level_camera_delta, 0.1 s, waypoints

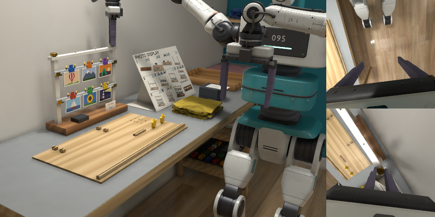R -228 243 1682, -1 100 1, -29 -1 96, 27. L 259 311 1054, 0 100 0, 85 0 -53, 128. Base. Camera 574, 1 31 95, 100 -3 0

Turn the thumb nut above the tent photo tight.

R499502500500503500521 L500500500 B500500500
